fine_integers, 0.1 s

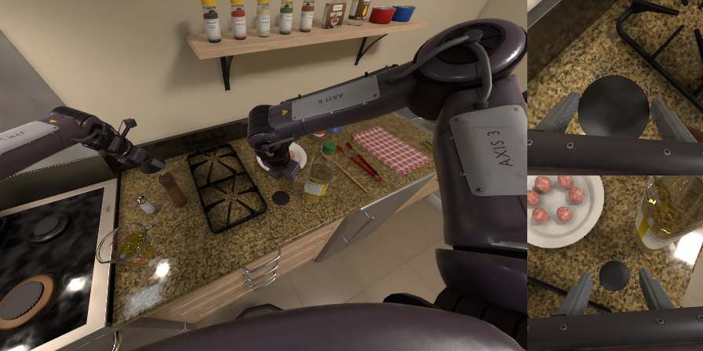R 531 -161 1069, 30 -32 -90, -74 -68 0, 59. L 708 329 1042, 36 -25 -90, -57 -82 0, 91. Base. Head -10 49. Camera 134 -11 1544, 65 -12 -75, -17 -98 0
53098,-16066,106927,26518,-11678,6174,5899,70824,32910,104162,28014,-8670,6540,9078,0,0,0,-1752,8505

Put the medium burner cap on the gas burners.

53159,-16134,106840,26511,-11668,6157,5599,70861,32873,104219,28018,-8676,6544,8800,12,-3,-5,-1781,8501
